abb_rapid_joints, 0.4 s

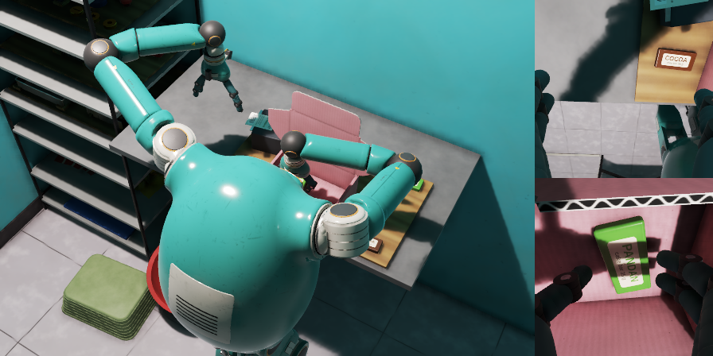R joints 83 25 -76 117 60 -93 17, 340 48 872, 24 7 -97, -2 100 7, 58, tips 0 -38 145, 12 37 147, -12 38 146. L joints 111 98 -88 121 -71 87 -46, 370 338 1055, 1 0 -100, 0 -100 0, 126, tips 0 75 145, 12 -74 147, -12 -74 147. Torso joints 472. Base. Camera -797 -548 2354, 56 35 -75, 52 -85 0
T_ROB_R: MoveAbsJ [83.4,24.7,-75.5,117.2,59.9,-92.7,17.1], vmax, fine, tool0;
T_ROB_R: g_MoveTo 58.4;
T_ROB_R: Set_thumb [0.0,-38.1,145.3];
T_ROB_R: Set_index [11.5,37.2,146.6];
T_ROB_R: Set_middle [-11.5,37.5,146.4];
T_ROB_L: MoveAbsJ [110.5,98.2,-88.5,120.6,-70.7,86.8,-45.9], vmax, fine, tool0;
T_ROB_L: g_MoveTo 126.1;
T_ROB_L: Set_thumb [0.0,75.1,145.4];
T_ROB_L: Set_index [11.5,-74.1,146.5];
T_ROB_L: Set_middle [-11.5,-74.1,146.5];
Set_torso [472.1];
Set_base [0.0,0.0,0.0];

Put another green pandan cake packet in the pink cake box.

T_ROB_R: MoveAbsJ [88.2,30.8,-67.5,122.6,70.7,-96.4,11.1], vmax, fine, tool0;
T_ROB_R: g_MoveTo 66.6;
T_ROB_R: Set_thumb [0.0,-42.1,145.3];
T_ROB_R: Set_index [11.5,41.2,146.6];
T_ROB_R: Set_middle [-11.5,41.4,146.4];
T_ROB_L: MoveAbsJ [110.6,98.0,-88.5,120.7,-70.7,86.8,-45.7], vmax, fine, tool0;
Set_base [-0.2,0.1,0.0];
